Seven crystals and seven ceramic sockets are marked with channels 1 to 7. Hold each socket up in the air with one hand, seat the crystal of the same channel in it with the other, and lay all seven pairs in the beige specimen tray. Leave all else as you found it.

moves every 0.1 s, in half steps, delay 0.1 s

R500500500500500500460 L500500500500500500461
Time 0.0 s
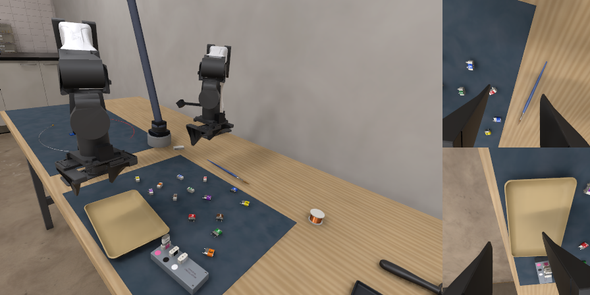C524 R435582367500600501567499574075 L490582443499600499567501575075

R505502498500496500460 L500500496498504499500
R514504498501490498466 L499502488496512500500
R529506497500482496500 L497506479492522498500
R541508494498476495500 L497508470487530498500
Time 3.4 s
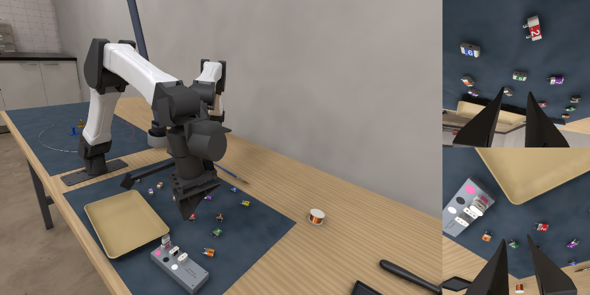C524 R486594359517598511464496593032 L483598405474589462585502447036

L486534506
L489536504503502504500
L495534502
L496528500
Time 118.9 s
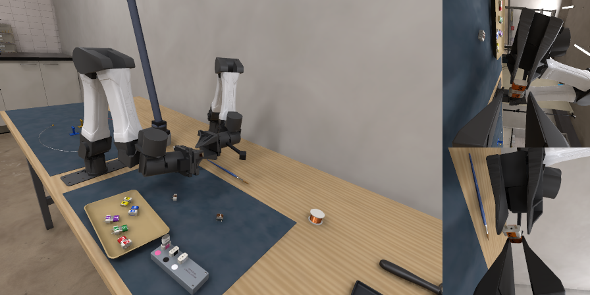C524 R497587415584514553506401516018 L488583423419505442492400503036

R492504467491514504500 L511486492518480518500
R495508462488518505500 L508486484521476520500
R498510459485520508500 L503486481522474522470
R500514455483522512500 L500486478524472523500
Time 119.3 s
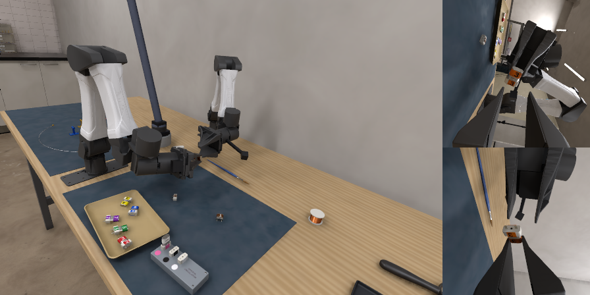C524 R496588409588520542511403522018 L490581421428504431504401490030

R500514451482522513500 L497488476526472524500
R498516450482522513500 L494490477526474524500
R496516451479522514500 L494492477524474523500
R491518451478522518500 L495494475524474523500
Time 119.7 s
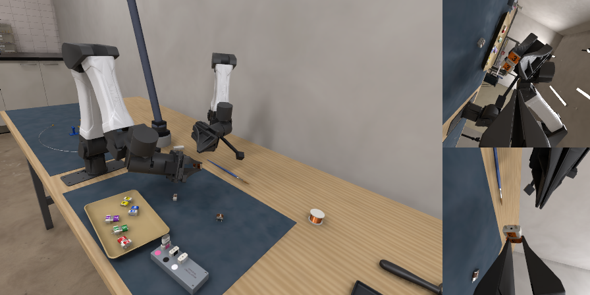C524 R496591400591531526523408531018 L489579417440506421522405476002

R488520449477522520500 L497496474526472524500
R481520453478520520500 L495498475526472524500
R475518456478518520500 L492498476524472523500
R472518459478516522500 L492500476524474523500
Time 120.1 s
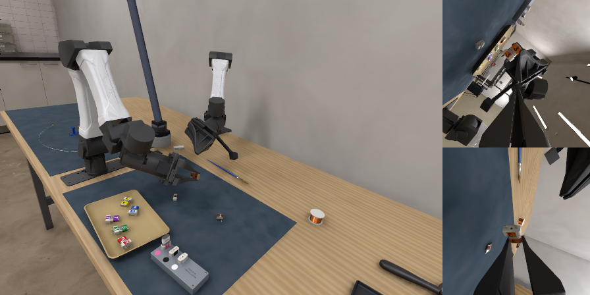C524 R493594391589545509538417540018 L488579412453511412541415467002

R469518460479516523500 L493500474524474523500
R468518461478516525500 L492502476526474524500
R465516462478514525500 L492504476526472524500
R460516464480512526500 L492506476526472524500
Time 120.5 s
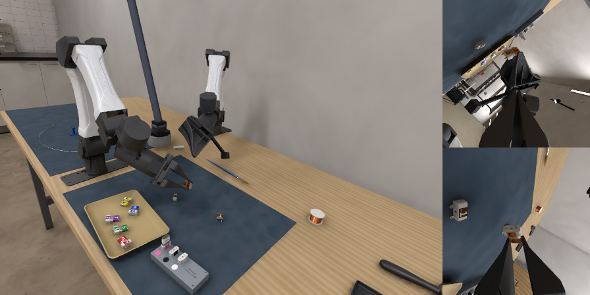C524 R487597384581558493554430546018 L486579407466520408559428463002

R455516468481510529500 L490508475524472523500
R451514473481510529500 L490512475526472524500
R448512474481508529500 L489514477526474524500
R446510475481506529500 L489514477526474524500
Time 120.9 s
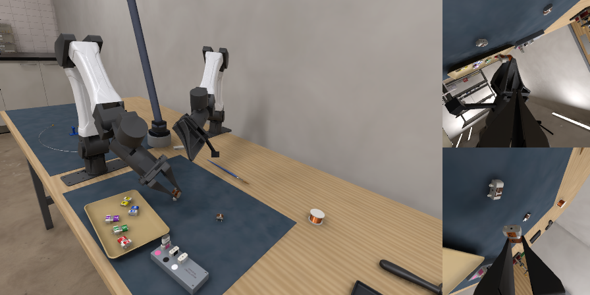C524 R479600378569570480569447550018 L484580403478530407575445464002

R442510477482506531500 L488516478524472523500
R439510478484506532500 L488518478526472524500
R438508480484504532500 L489520477526472524500
R437506482486502533500 L488520476527474522500
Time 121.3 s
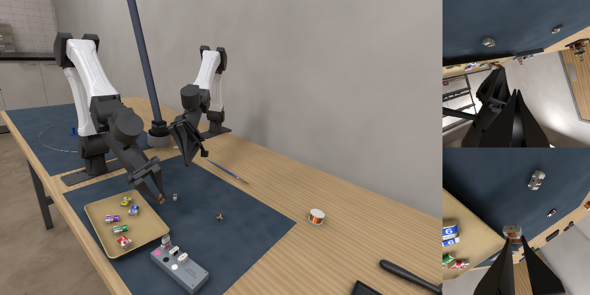C524 R469602375555578471578465552018 L482583399487540409587461470002

R436504485486502533500 L488522478525474522500
R431502490487502534500 L488524478525472522500
R430498492487500534500 L488526478526472524500
R430496496489500535500 L488526478526472524500
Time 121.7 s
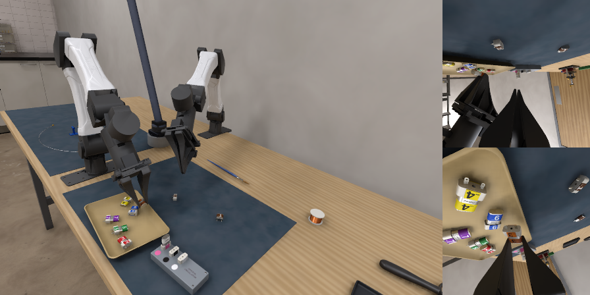C524 R456603372535586462584489553018 L479587394496555416596480482002

R432492497490498533500 L488528478526474524500
R431490499492498534500 L489532477527472522500
R434488498492498534500 L486534479527472522500
R443490502494498530500 L488532483522476518500
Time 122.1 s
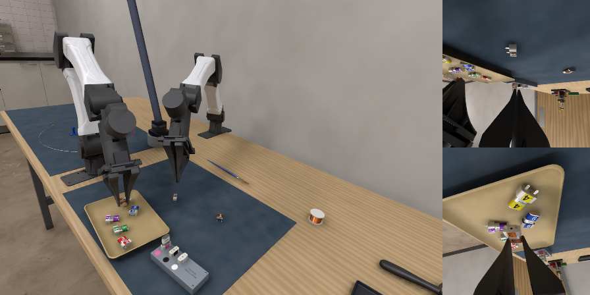C524 R443601372516589457584511554018 L477592389499567426600498497002

R452492502495498524500 L489530486519480516500
R466496501496498516500 L496526489512486511500
R478500500498498513500 L501522494510490507500
R487502500 L502514496
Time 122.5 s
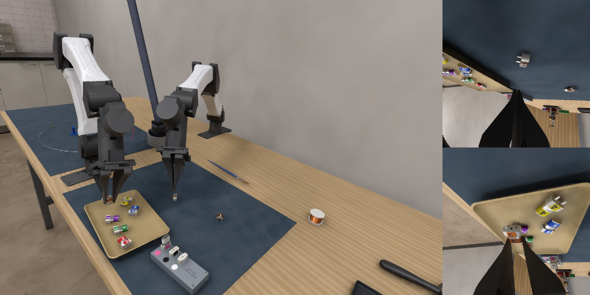C524 R437601372507589455581521554018 L475596387501573432600505506002

L501508498
hold
hold
R494512504505502507500
R493524505508504511500
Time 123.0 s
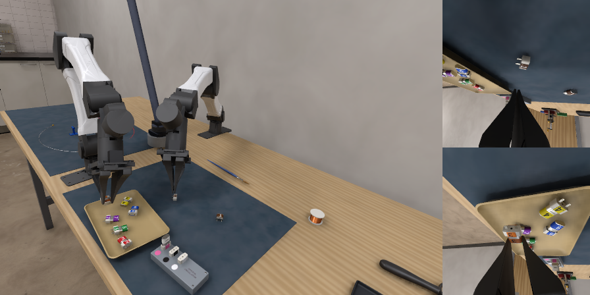C524 R436601372505589455581522554018 L475597386501574433600506508002

R492532503509504509500
R496532500506502505500
R498526499
R499518497499500502512
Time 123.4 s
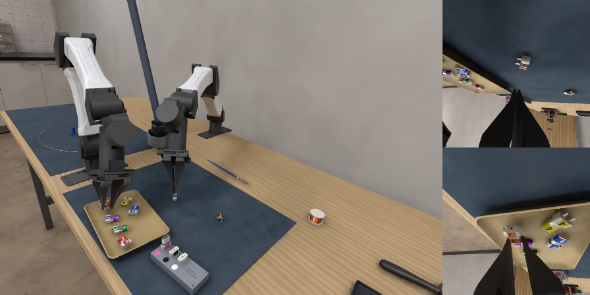C524 R435606373499592460581524554018 L475597386501574433600506508002

hold
hold
R504504500502500496500
R506502501
R505482503
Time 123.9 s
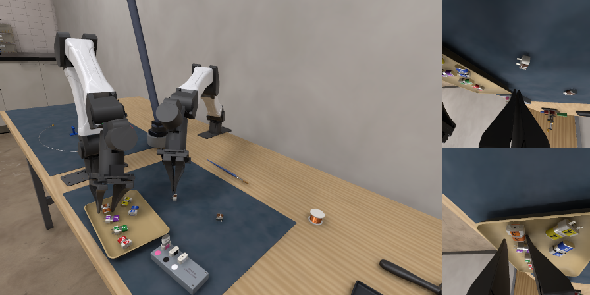C524 R434607372498591460580526554029 L476597386501574433600506508002

R505458503
R504436502
R504432502
R501444503
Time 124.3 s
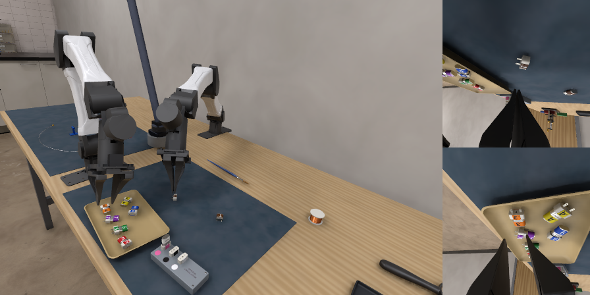C524 R435599372499591459581525554030 L476597386501574433600506508002

R501462503
R501480503 L501506503
hold
hold
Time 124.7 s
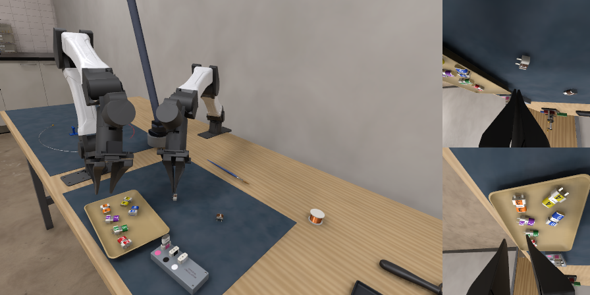C524 R435593372499592460581525554030 L476597386501574433600506508002

hold
L500520500504500500500
L501534498507500499500
L501544498509500500500
L499540497
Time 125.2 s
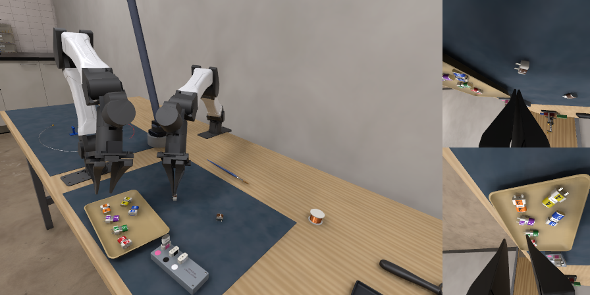C524 R435593372499592460581525554030 L476600386502576435600505508002

L498532499
L497520501
L495510509
L494504517500500500500
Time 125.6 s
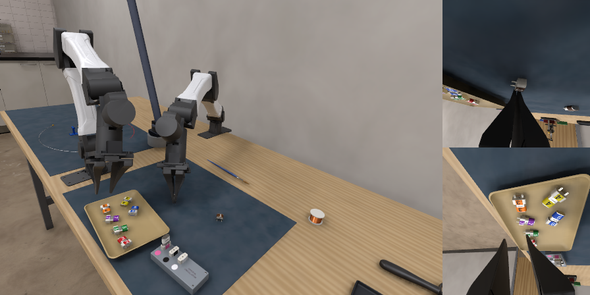C524 R435593372499592460581525554030 L475605386502577436600505508002

L494502533
L496504547
L496504556
L496504556
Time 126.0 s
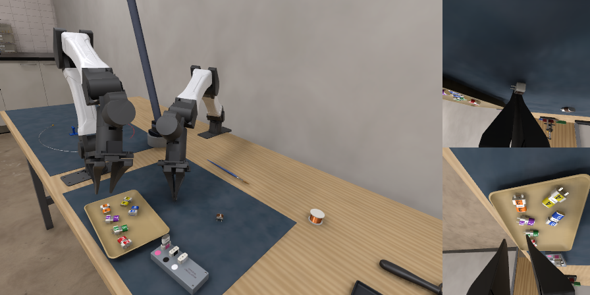C524 R435593372499592460581525554030 L474605391501576435600505508002

L498506548
L499508538
L500504522
R504498502501502498503 L502504519
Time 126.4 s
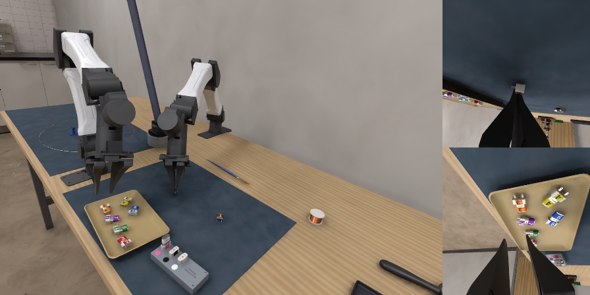C524 R435593372499592460581525554030 L474605397501575434600505508002

R517494497501506498500 L506490523505504498500
R535488493502510496500 L515474532506510496500
R559480485503518495500 L530462547505520494500
R580476480503524495500 L544458558505528494500
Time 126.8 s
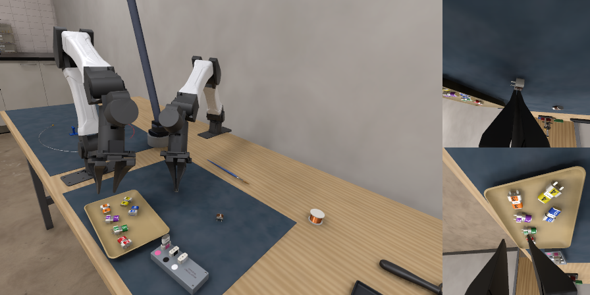C524 R439591371499592460583523551033 L476602401500576436600503504002

R598478480501530494500 L553464567506534492500
R606484486501532494500 L551470568505538489534
R608490490499532493500 L548480565505540489500
R607496492499532493500 L545484561505540491500
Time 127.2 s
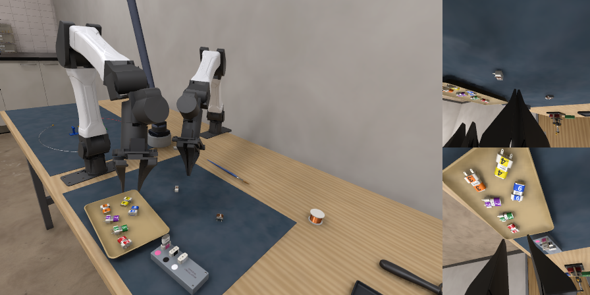C524 R457587368496593462592518535033 L485595413491579439598498482017

R602502493498530495500 L543488557505542491500
R596508497498528495500 L540490554505540491500
R589514500496526496500 L536492548505540489500
R585518505496524496500 L530494542505540489500
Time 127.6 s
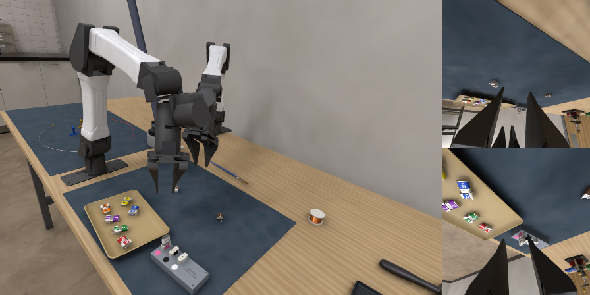C524 R476587367493593463597515517033 L493593423481581445590492457036

R579522508496522496500 L526496538505540491500
R572524512496522496500 L523498534506540492500
R567524514496520496500 L519500530505540491500
R564524515496518496500 L513500527505540491500
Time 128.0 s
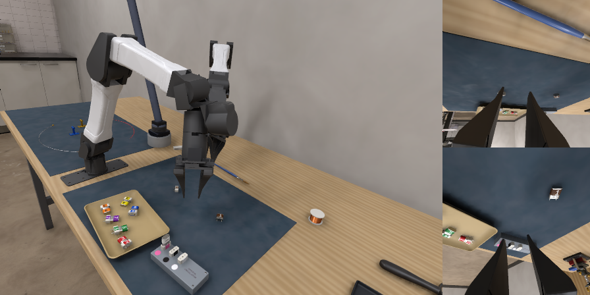C524 R491591369490592462599512503033 L498593429473584454576489435036

R561528517496518496500 L508500520505540491500
R554532518496516496500 L504500513505540491500
R546532515495514497500 L502502505504536493500
R541530512495512497500 L498502504503528495500
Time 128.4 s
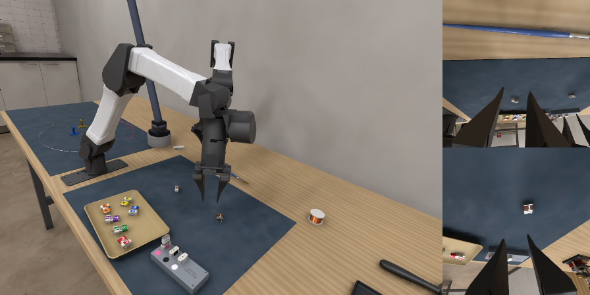C524 R502596372488591461599509492033 L500593432468587464556486418036

R529526508496510498500 L497502501502520496500
R517522506 L499500502502512496500
R508514502498504499500 L499500502503508499500
hold
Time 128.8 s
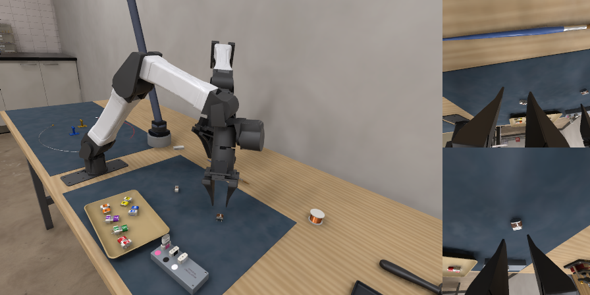C524 R506600374487591461599508487033 L500593433467589468546486412036

hold
hold
R499516493498500504500
R496530489499500506500
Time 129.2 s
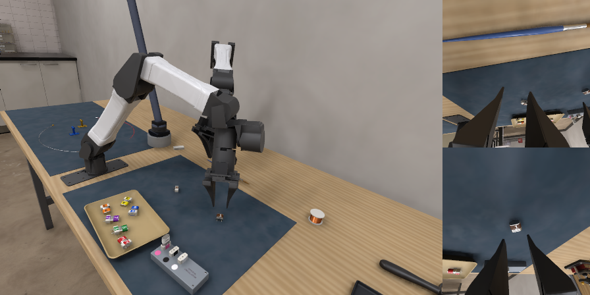C524 R506601374487591460599508486033 L500593433466589469545486412036

R498540490501500507500
R502540492
R501532494
R502520496
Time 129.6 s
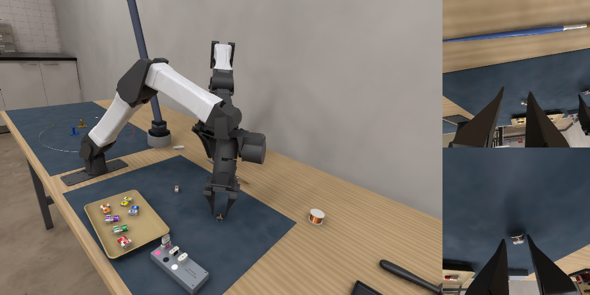C524 R506607373484591461598512486033 L500593433466589469545486412036

hold
R500508496499500502468
hold
R499508497
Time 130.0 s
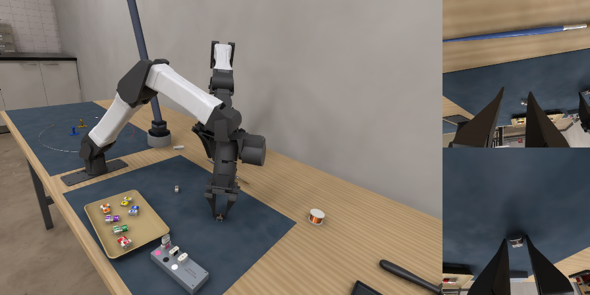C524 R507608372484591461598511486018 L500593433466589469545486412036

hold
R499506497500500500500 L496500500
R501490494500500496500 L490500493500504500500
R506474488502502487500 L483500485499506502500
R514466478506504479500 L473500473499510502500
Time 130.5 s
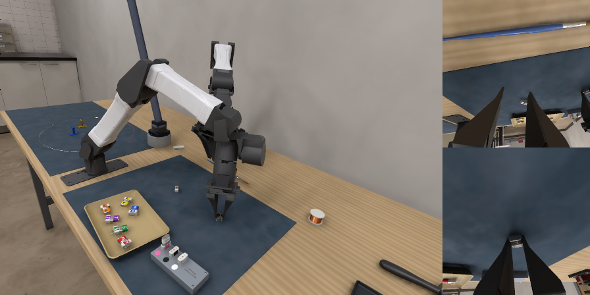C524 R507606371486591461599509485018 L499593431466589469543486411036

R522470471511504470500 L466498465499514502500
R525480468511504465500 L460500460499516502500
R523488467509502464500 L456502458499516502500
R521490463508502462500 L455504455499516502500
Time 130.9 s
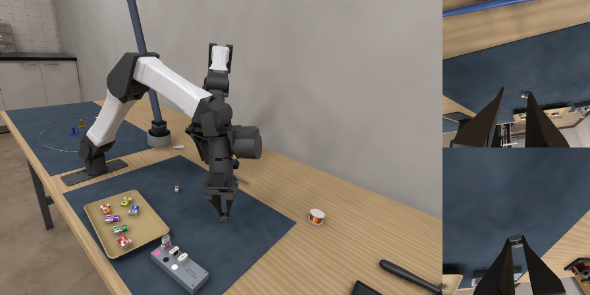C524 R510603367502594467598492482018 L493593425463588471537485408036

R520490461506500461500 L457504452499518502500
R518488460505500460500 L456504453499518502500
R514488458503498459500 L456506458499518502500
R511488461501496458500 L455506460499516502500
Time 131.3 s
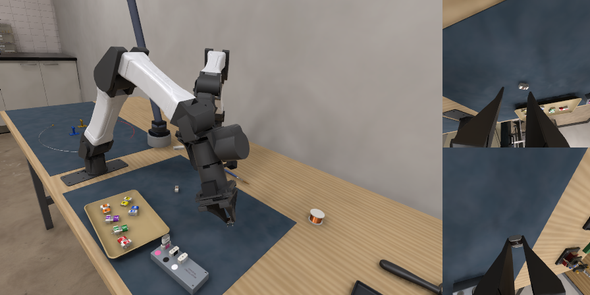C524 R514601358529591470592465481018 L484593415459587474526484405036

R506486461498494459500 L455506460499516502500
R504484462496494460500 L459508461499514502500
R498482463493492461500 L463512466502514501500
R495480470491492464500 L471514474502512501500
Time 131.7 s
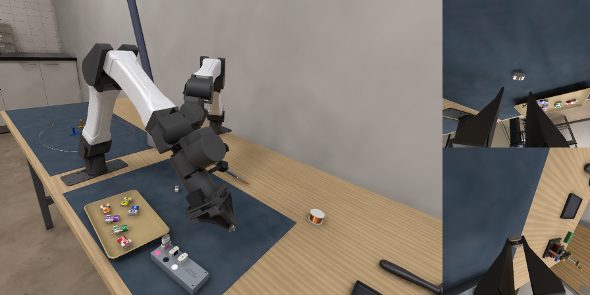C524 R515599351552580470580442485018 L477594407456587477517483403036

R491482478492492471500 L478516482502510501500
R492484485494494481500 L485516490
R494488490497496487500 L491514495499504502500
R498492495497498492500
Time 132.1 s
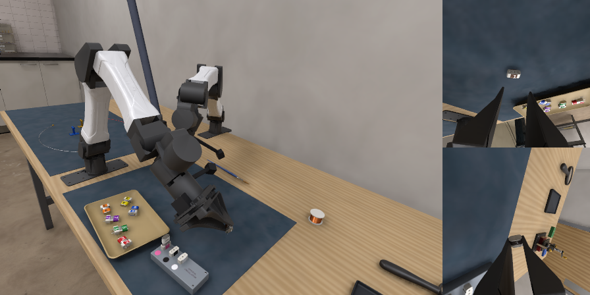C524 R513596348564571469572431489018 L474597404455587479513483402036

hold
R500496500 L496498498
hold
L496498498500502500500
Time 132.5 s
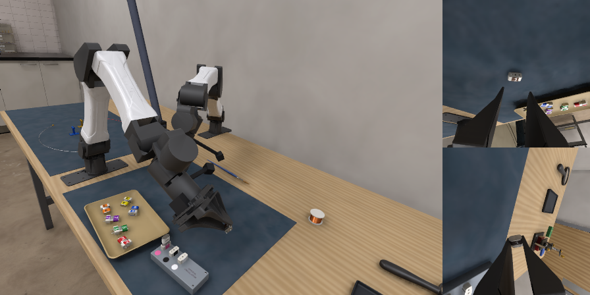C524 R513596348565570469571430490018 L474598405455587479513484402036

L496508498504504500500
L497524501506506501500
L497534501506506501500
L495534502
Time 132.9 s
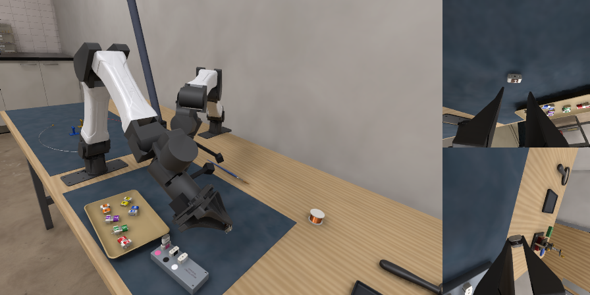C524 R513596348564570469571430490018 L474601404455587483511486402036

L496526500
hold
L498508499
hold
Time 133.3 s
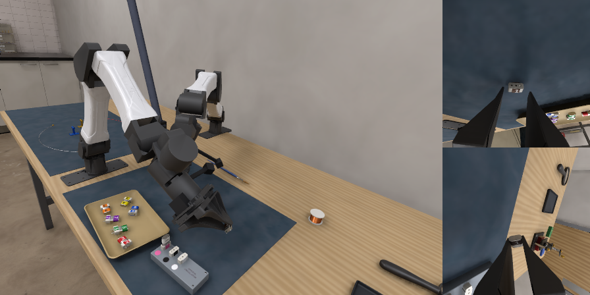C524 R513596348564570469571430490018 L473603404455588483510487401036

L498504499502500501464
hold
hold
hold
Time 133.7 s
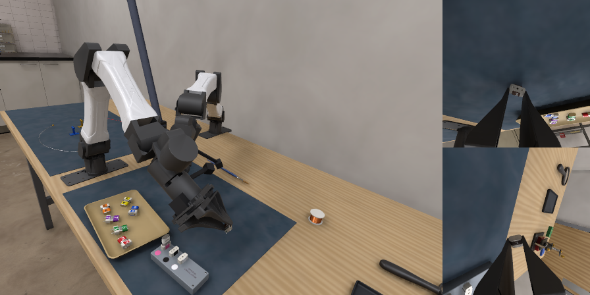C524 R513596348564570469571430490018 L473604404455588484510487401021

L504492502499498502500
L513476502499492506500
L522462505499484511500
L538454506496474516500
